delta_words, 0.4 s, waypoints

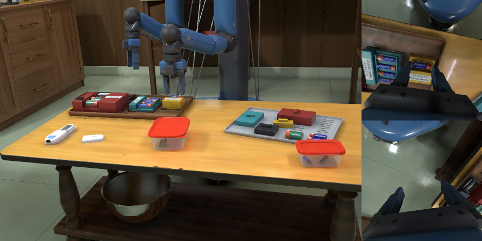R -248 399 1795, -7 99 -9, 36 -6 -93, 94. L -51 443 1482, 0 100 1, 96 0 -28, 52. Base. Camera 505, -2 36 93, 100 6 0

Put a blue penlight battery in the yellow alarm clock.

R right 0 L right 1 up 3 away 2 tipaway 0 close 32 B500500500
